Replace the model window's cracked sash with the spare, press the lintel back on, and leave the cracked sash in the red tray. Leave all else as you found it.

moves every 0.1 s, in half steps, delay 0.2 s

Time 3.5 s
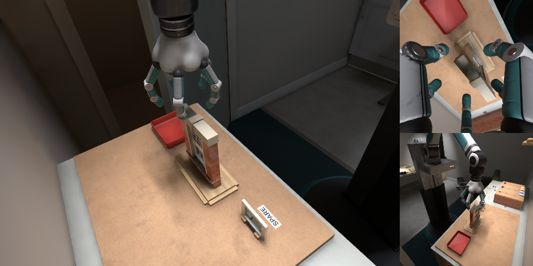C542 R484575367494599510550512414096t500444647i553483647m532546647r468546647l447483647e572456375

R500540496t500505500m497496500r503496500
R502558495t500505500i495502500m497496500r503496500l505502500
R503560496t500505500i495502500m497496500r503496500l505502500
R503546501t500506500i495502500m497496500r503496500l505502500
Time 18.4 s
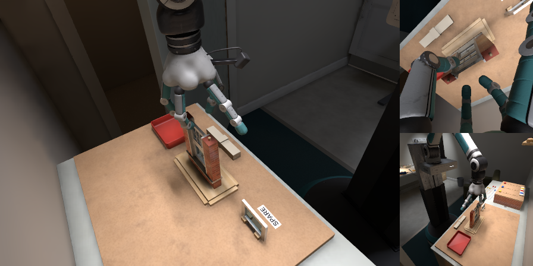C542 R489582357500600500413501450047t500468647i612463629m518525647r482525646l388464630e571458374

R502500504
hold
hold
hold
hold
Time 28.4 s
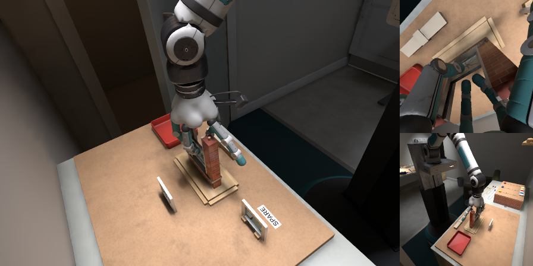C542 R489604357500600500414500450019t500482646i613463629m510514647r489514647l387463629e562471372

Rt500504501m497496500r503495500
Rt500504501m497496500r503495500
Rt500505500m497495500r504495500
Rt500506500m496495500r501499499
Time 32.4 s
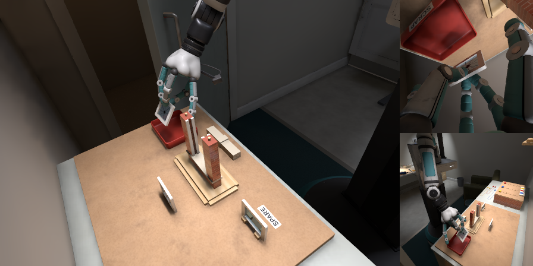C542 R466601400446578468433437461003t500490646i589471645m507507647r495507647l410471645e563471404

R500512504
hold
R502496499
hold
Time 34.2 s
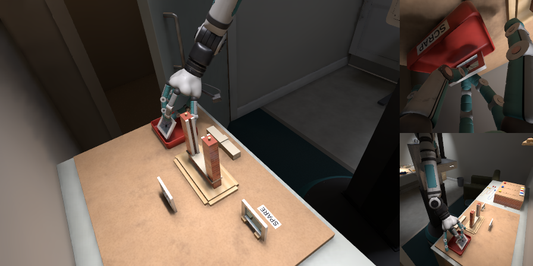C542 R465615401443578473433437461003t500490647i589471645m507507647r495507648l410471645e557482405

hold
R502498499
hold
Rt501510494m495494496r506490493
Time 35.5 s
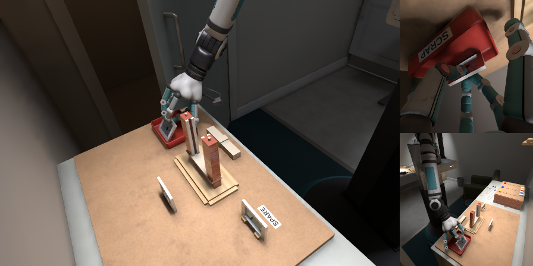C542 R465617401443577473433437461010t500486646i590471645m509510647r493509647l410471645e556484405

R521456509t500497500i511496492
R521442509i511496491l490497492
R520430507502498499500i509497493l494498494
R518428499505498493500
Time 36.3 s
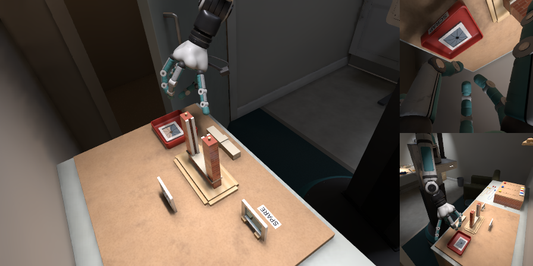C542 R473595403448582476429443459027t500478646i611464631m513518647r488517647l387464629e567465404

R508480486511500478500
R508476486511500478500
R509474484512500475500
R509472484514500472500
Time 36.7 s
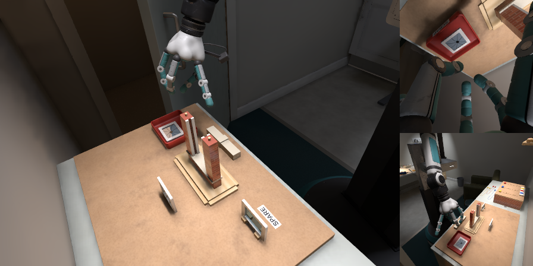C542 R474589400462591482421458454027t500478646i613463629m513518647r488517647l387464629e569460399

R510470481515500469500
R515468473516500466500
R523470455516500466500
R534474433513500474500
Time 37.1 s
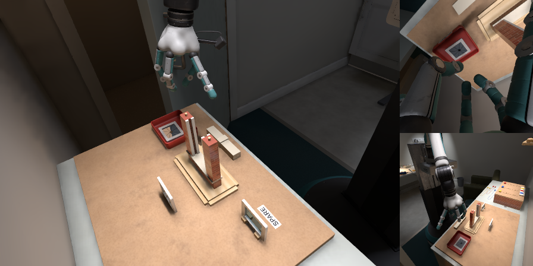C542 R477583396483598491415481451027t500478646i613463629m513518647r488517647l387464629e569460394

R543482417509500484500
R551490406
R552496403501500497500
R550498404
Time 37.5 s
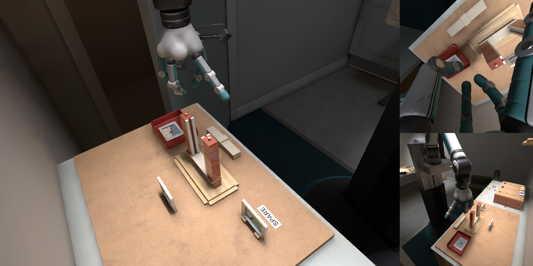C542 R485579381499600500413499450027t500478646i613463629m513518647r488517647l387464629e569459385

R548500405
R549500407
R551498406
R551498406
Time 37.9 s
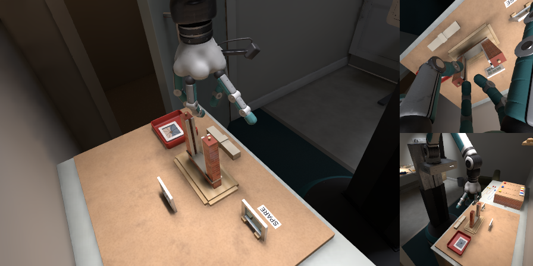C542 R495579360500600501413500450027t500478646i613463629m513518647r488517647l387464629e574454376

R548502405
R546514409
R543534415
R537556425
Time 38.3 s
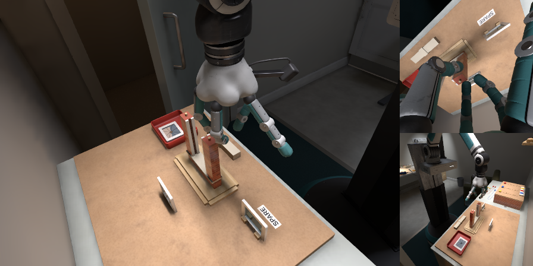C542 R506580339500600501413500450027t500478646i613463629m513518647r488517647l387464629e579451367

R527576442
R519586455
R513586466
R511572474
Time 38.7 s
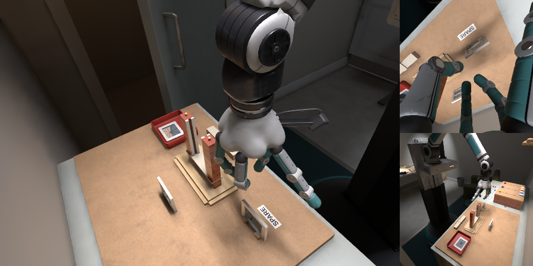C542 R513594323500600501413500450027t500478646i613463629m513518647r488517647l387464629e578457357

R508550482
R506530490
R504512498
hold
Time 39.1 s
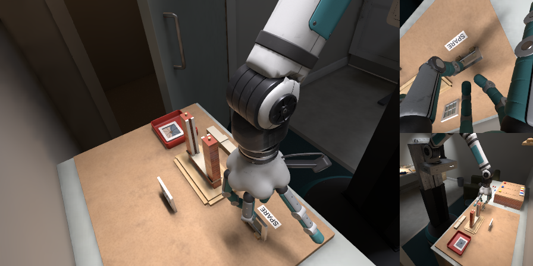C542 R515608317500600500413500450027t500478646i613463629m513518647r488517647l387464629e572467350

hold
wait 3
R500498504
hold
R500498504
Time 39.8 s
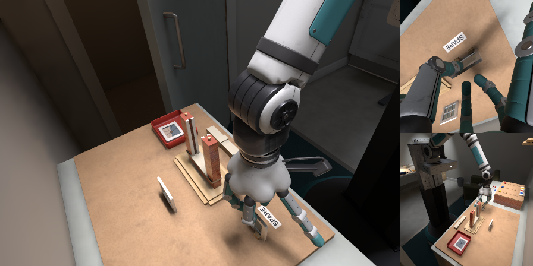C542 R515609317500600500413500450027t500478646i613463629m513518647r488517647l387464629e572468350

hold
hold
R502510504t500501500m499499500r501499500
R502522504t500505500m497496500r503496500
R502528504500498500500
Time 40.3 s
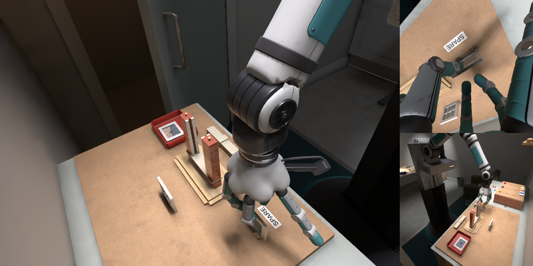C542 R515609317500600500413500450027t500478646i613463629m513518647r488517647l387464629e572468350

R501526502t500505500m497496500r503495500
R501514502t500505500m497495500r503495500
Rt500505500m497496500r503495500
Rt500505500m497495499r504495499
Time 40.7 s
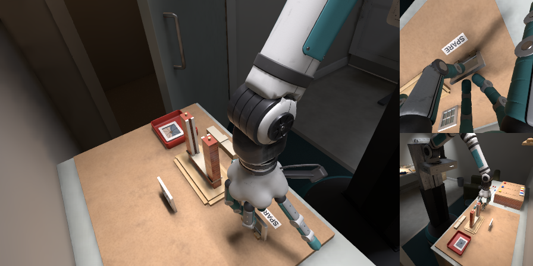C542 R515615317500600500414500449018t500483646i613463629m510514647r490513647l387464629e570472349

R502498504t500505500m496495499r504495499
Rt500505500r504495500
Rt500501499m498499499r501499499
Rt500505496i499501501m497496497r504495496l501500501
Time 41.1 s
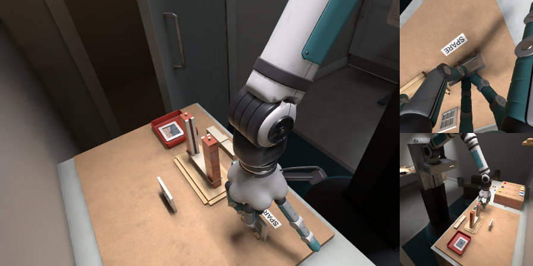C542 R515615317500600500414500449006t500489647i613463629m507509647r493509647l387464629e570472348

Rt500510493i496502504m494493494r506492493l504501504
Rt500514492i493502506m492490493r508490492l506502505
Rl507502506
R501494502t500512493i494502505l506502505
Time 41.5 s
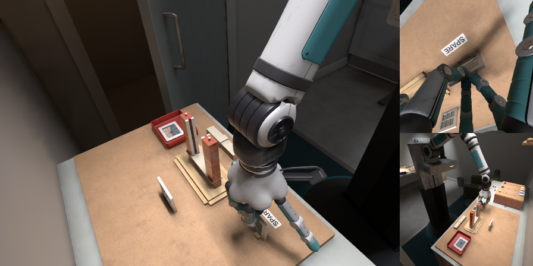C542 R515615317500600500414500449004t500490646i612464630m507508646r494508647l388464630e570472349

R501480502i494502505l506502505
R502462504i494502505l506502505
R501436506497500504500
R497412511493500508500
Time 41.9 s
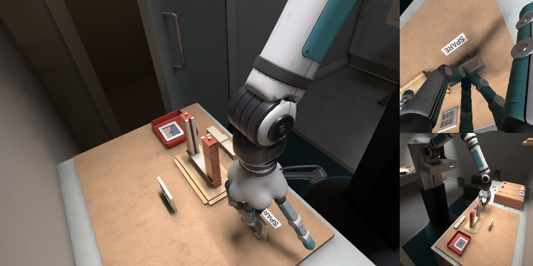C542 R515614317500600500414500449003t500491646i604466637m506508646r494508647l396466637e570471349

R494398519485500515500
R492394527480500522500
R491392530479498525500
R489394534479498525500
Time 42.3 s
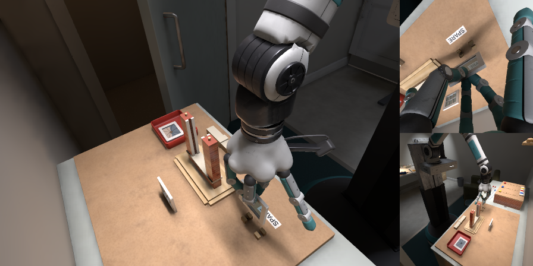C542 R514597319493600494414491450003t500491646i600467640m506508646r494508647l400468640e578458355

R481406549480498522500
R471424568483500519500
R460454586491500512500
R454480596496500505500
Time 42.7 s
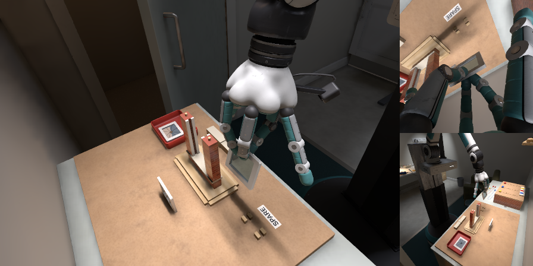C542 R510574326475595479418468452003t500491646i600467640m506508646r494508647l400468640e592442368

R452494599
R453500598
R460504586
R468510567501500502500
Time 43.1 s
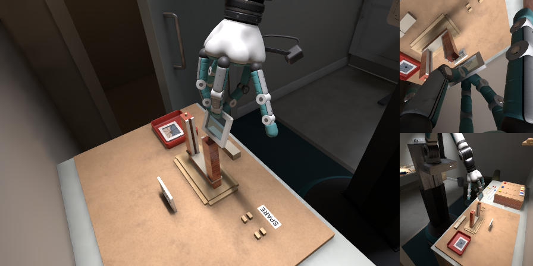C542 R500568346470592474420461454003t500491646i600467640m506508646r494508647l400468640e592440377

R484520541
R493526517
R500518504
hold
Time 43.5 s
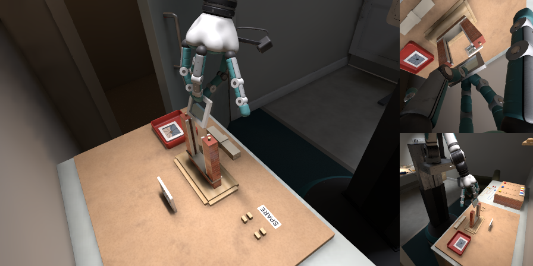C542 R493571360470592474420461454003t500491646i600467640m506508646r494508647l400468640e586443382

hold
hold
hold
hold
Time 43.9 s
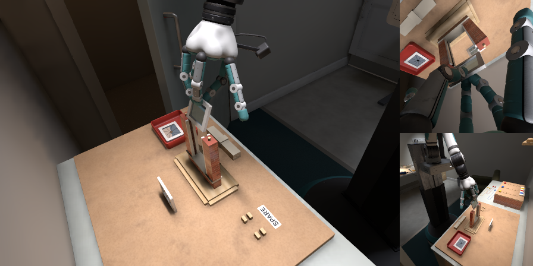C542 R493573361470592474420461454003t500491646i600467640m506508646r494508647l400468640e585444383

hold
R503500501
hold
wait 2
R500500500499498498500
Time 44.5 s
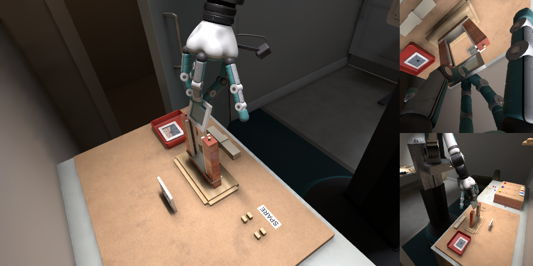C542 R493573361470592475420461454003t500491646i600467640m506508646r494508647l400468640e585444382

R500504500499496498500
R501506502499496498500
R502504504
R502502504503500501500
R504502503504502503500
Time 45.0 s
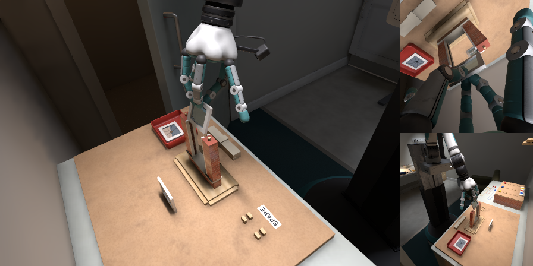C542 R493574361472592473421462452003t500491646i600467640m506508646r494508647l400468640e583445383

R504500500505502504500
R506500499506504503500
R507502501506504503500
R508502498506502503500
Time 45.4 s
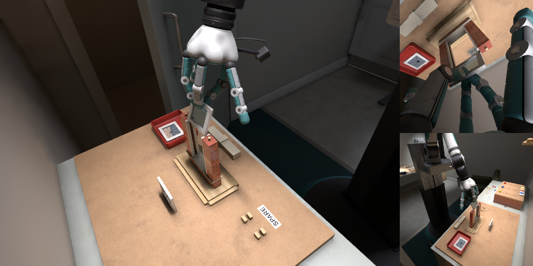C542 R493575361470592476421462452003t500491646i600467640m506508646r494508647l400468640e584445382

R501500497507502496500
R494498494509500488500
R490498494507500485500
R491498496507500485500t500511493m492490492
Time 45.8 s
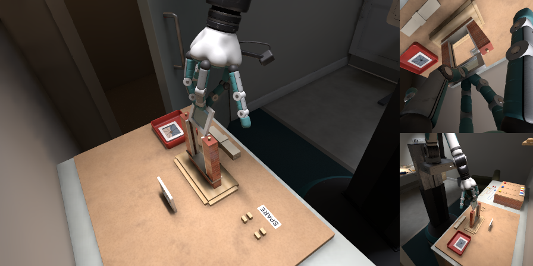C542 R494576360469593481420464452003t500491646i600467640m506508646r494508647l400468640e584445380

R493498499507500485500
R493496499507500485500
R494498497509500484500
R493500495509500484500
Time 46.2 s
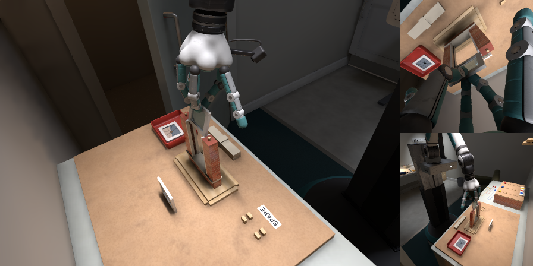C542 R492576359481597487417477450003t500490646i600467640m506507646r494507647l400468640e581448378

R492502493508500486500
R491502496508500486500
R492504498507500485500
R494504497506500485500
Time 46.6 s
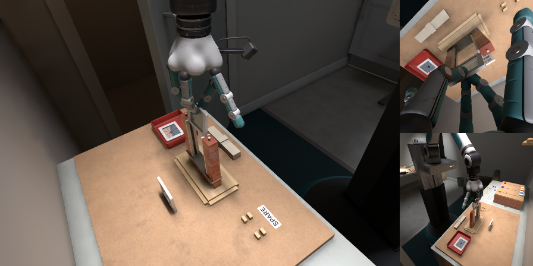C542 R490576358492600494415490449003t500490646i600467640m506507646r494507647l400468640e576453376

R496502497504500491500
hold
hold
hold
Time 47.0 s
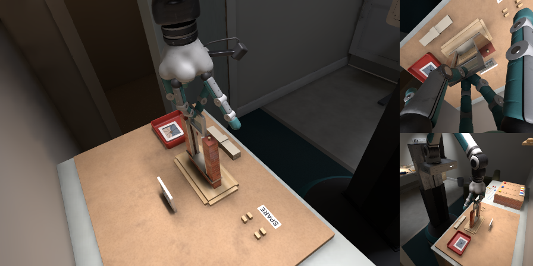C542 R488577357502600499414501449003t500490646i600467640m506507646r494507647l400468640e571458374

R500512500502500499500
R500528500504500500500
R502544499504500500500
R503554501
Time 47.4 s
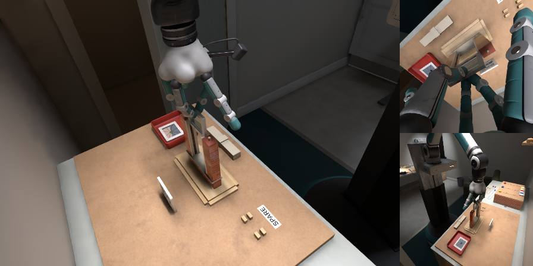C542 R489578357503600499414502449003t500490646i600467640m506507646r494507647l400468640e570459374

R501560502
R501564502
R501564502m493491493
R504560503
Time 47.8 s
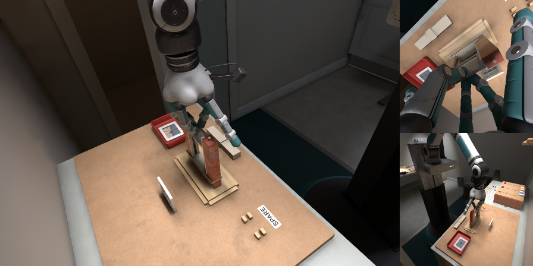C542 R488590357503600501414503449003t500490646i600467640m506507646r494507647l400468640e566465372

R504546503
R501530502
R501516502
hold
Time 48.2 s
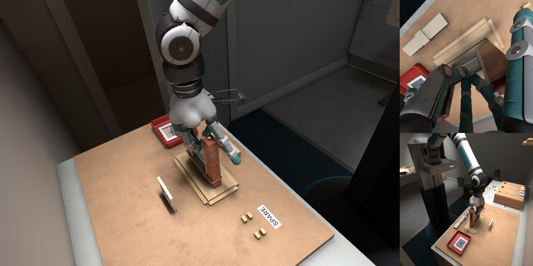C542 R488603357503600501414503449003t500490646i600467640m506508646r494507647l400467640e561472371

hold
hold
Rt500508496m494492495r506492495
Rt500503498m498497498r502497498
Rt500499500m500501500r500501500l499500500
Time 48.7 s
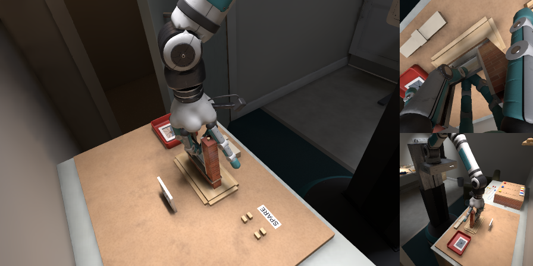C542 R488605357502600501414502449004t500491646i600467640m507508646r494508647l400467640e561473371

hold
R503498501t500499500m500500499r500500499
R503494501m500500499r499500499
R503482501t500497500m502502499r498502499l499500499
R503464501t500493500i504499497m504505499r495506499l498500499
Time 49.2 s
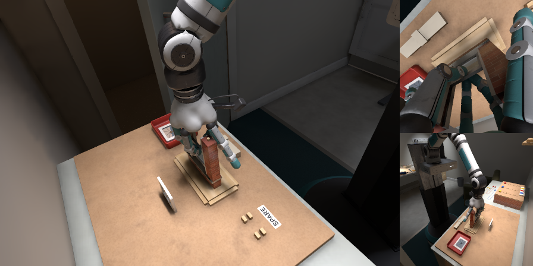C542 R488605357503600501414503449008t500489646i600467640m508510647r493510647l400467640e561473371

R501436502t500491500i506498495m506508500r494508499l492498494
R500416500499500503500i509497492m504506501r496506501l486496489
R492404493t500496500i508498493m502503501r498503501l490497492
R478408480497502504500i507498494l496499496
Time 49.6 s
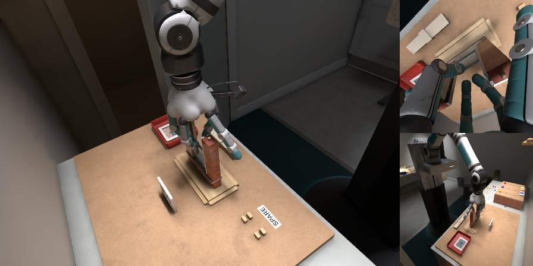C542 R488595357502600501414502449023t500481646i604466637m512516646r488516646l398467638e563469372

R451438456l496499496
R431476437i503499498
R426512431
R431536437
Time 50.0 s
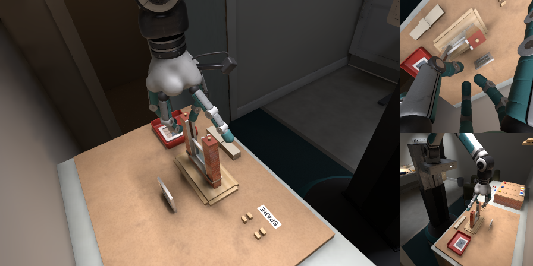C542 R481579350500600500414500450027t500479646i612464630m513517647r487517647l390464631e567463371

R452564453
R472588474i501500499
R489596492
R498590501
